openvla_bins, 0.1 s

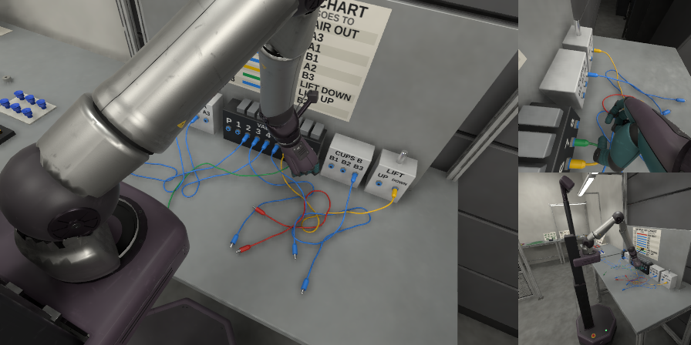R 116 -29 846, -5 19 98, 68 72 -11, 14, tips 17 27 106, 17 67 108, 6 44 74, -10 40 65, -21 39 60. Base. Camera 1584, 7 -65 -76

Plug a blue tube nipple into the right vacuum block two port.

129 132 124 126 138 137 37 128 128 128 128 128 128 128 128 128 128 128 128 128 128 128 128 128 128
